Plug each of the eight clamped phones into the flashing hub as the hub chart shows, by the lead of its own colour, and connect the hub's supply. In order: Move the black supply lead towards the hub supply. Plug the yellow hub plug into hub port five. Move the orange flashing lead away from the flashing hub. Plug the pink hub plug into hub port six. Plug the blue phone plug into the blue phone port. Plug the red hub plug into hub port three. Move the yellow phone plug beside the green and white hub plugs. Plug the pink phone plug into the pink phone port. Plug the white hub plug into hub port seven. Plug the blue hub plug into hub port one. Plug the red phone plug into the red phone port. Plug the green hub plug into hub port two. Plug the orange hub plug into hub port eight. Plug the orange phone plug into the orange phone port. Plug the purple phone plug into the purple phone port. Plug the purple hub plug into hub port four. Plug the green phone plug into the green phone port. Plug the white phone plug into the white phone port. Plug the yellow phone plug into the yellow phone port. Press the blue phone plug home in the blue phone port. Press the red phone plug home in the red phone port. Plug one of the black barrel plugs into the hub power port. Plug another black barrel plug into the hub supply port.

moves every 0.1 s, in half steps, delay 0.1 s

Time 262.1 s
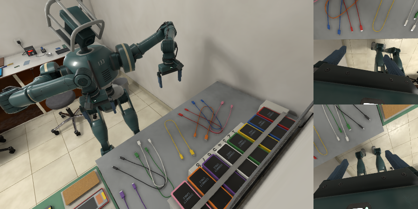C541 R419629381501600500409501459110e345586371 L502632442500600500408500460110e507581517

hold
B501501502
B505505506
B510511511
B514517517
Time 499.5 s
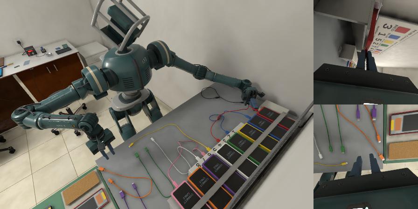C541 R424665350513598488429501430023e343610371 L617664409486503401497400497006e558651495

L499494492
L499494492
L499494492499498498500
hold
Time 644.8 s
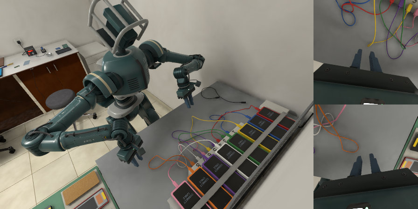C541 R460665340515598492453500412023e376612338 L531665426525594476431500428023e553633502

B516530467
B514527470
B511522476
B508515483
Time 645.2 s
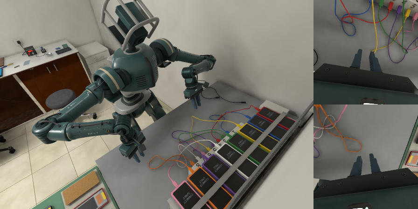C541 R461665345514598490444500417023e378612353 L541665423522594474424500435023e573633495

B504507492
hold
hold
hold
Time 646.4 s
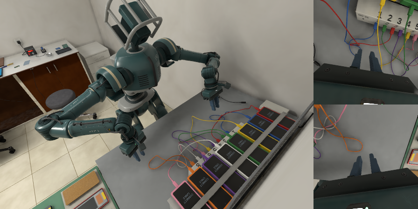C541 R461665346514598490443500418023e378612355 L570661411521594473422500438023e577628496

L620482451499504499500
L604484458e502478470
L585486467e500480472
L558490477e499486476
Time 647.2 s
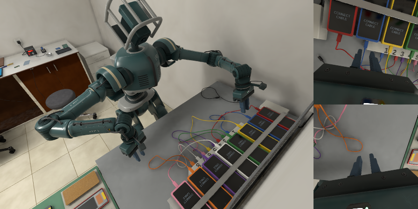C541 R461665346514598490443500418023e378612355 L597657400521594473421500439023e577623488

hold
hold
L510514487
L520528478500502500500
L519534479
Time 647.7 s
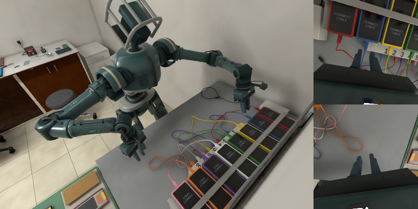C541 R461665346514598490443500418023e378612355 L598657399521594473421500439023e577623487

L514528486
L509520492
L501512496
hold
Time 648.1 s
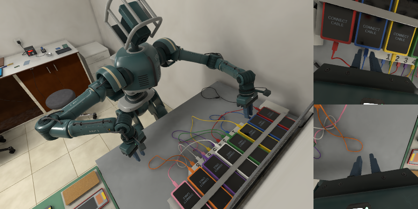C541 R461665346514599490443500418023e378612355 L601663396521594472420500440023e575625483

L500500500
hold
L500500500500500500477
hold
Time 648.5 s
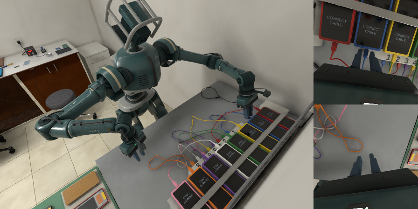C541 R461665346514599490443500418023e378612355 L601664396521594472420500440023e575626483

hold
hold
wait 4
L503500500
L506500497500498500500
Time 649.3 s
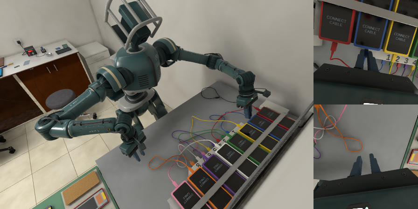C541 R461665346514599490443500418023e378612355 L601664396521594472420500440011e575626484

L510500496
L511500492
L513500490
L513500490
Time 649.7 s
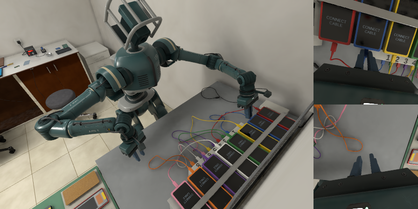C541 R461664346514598490443500418023e378612355 L602664395519594473420499440011e575625482

hold
hold
hold
L509500497
L507500499
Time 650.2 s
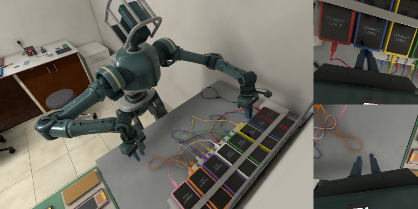C541 R461665346514598490443500418023e378612355 L602664395519594474420500440011e575625482

L504500501
L503500503
hold
hold
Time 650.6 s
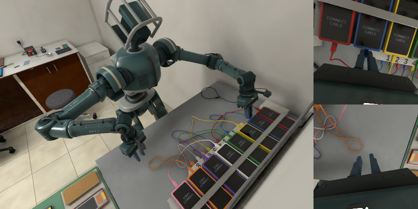C541 R461665346514599490443500418023e378612355 L602664395520594472420500440011e575626483

L504500501501500499513
hold
hold
hold
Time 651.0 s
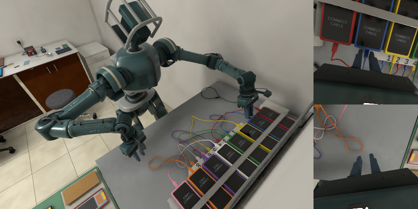C541 R461665346514599490443500418023e378612355 L602664395521594473420500440024e575626483

L499496501
L493480504
L493462513
L511454537
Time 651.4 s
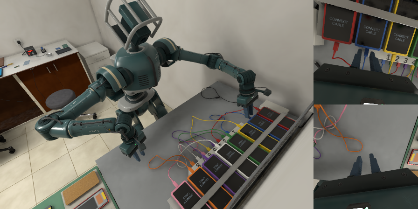C541 R461665346514599490443500418023e378612355 L601661396521594473420500440024e575625483

L534458561499500501500
L554482570
L557506564e508494551
L545512546
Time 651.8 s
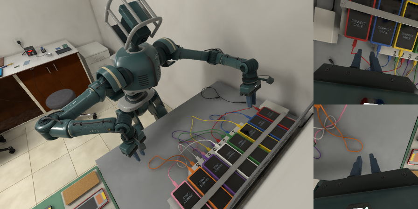C541 R461665346514598490443500418023e378612355 L609655409521594472420500440024e578623493

L528506526
L513504513
L507502507
hold
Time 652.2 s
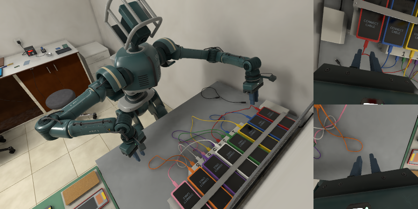C541 R461665346514599490443500418023e378612355 L615657414520594472420500440024e578622498

hold
L500500500
hold
L501502499
L507510490501500499500
L513518482
L517524478
